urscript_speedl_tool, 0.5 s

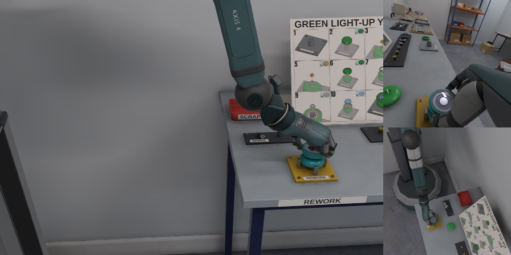R 278 566 791, 27 88 40, 85 -2 -53, 33, tips 15 12 124, 15 78 125, 6 43 70. Camera 627, -1 53 85, 100 2 0

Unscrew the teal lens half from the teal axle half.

speedl(in_tool([0.005, -0.002, 0.001, 0.21, -1.21, -1.69]), a=5)
rq_move(206)
set_thumb([0.000, -0.002, 0.001])
set_index([0.000, 0.000, 0.000])
set_middle([0.000, 0.000, -0.009])
